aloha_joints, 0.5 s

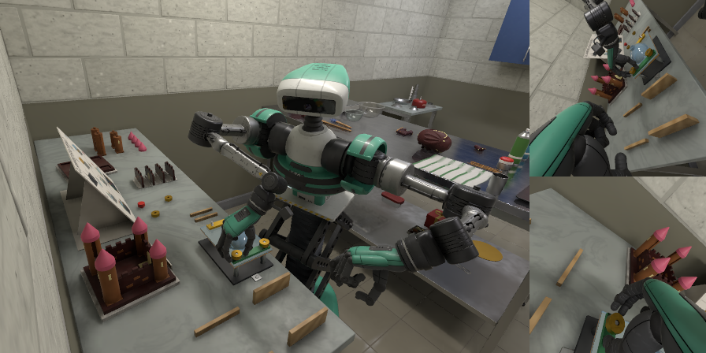R joints 115 9 -102 98 69 -94 114, 493 51 88, 0 -1 -100, 90 -43 1, 35, tips 15 22 124, 24 72 125, 7 72 125, -10 41 65, -22 39 59. L joints 101 82 -78 88 133 -74 -87, 519 366 187, 39 -13 -91, -4 99 -16, 16, tips 17 -26 107, 17 -69 108, 6 -44 74, -10 -40 66, -21 -39 60. Torso joints 206. Base. Camera 987 482 658, -72 -53 -45, -61 79 7
[1.769, 1.423, -1.368, 1.544, 2.314, -1.298, -1.527, 0.16, 0.017, -0.026, 0.107, 0.017, -0.069, 0.108, 0.006, -0.044, 0.074, -0.010, -0.040, 0.066, -0.021, -0.039, 0.060, 2.001, 0.153, -1.780, 1.713, 1.208, -1.643, 1.991, 0.37, 0.015, 0.022, 0.124, 0.024, 0.072, 0.125, 0.007, 0.072, 0.125, -0.010, 0.041, 0.065, -0.022, 0.039, 0.059, 0.206, 0.000, 0.000, 0.000]

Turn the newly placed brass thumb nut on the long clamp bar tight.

[1.769, 1.424, -1.368, 1.544, 2.314, -1.298, -1.528, 0.16, 0.017, -0.025, 0.107, 0.017, -0.069, 0.108, 0.006, -0.044, 0.074, -0.010, -0.040, 0.066, -0.021, -0.039, 0.059, 2.000, 0.140, -1.777, 1.702, 1.216, -1.658, 2.006, 0.08, 0.017, 0.052, 0.115, 0.022, 0.058, 0.122, 0.006, 0.055, 0.120, -0.010, 0.040, 0.063, -0.021, 0.040, 0.058, 0.206, 0.000, 0.000, 0.000]
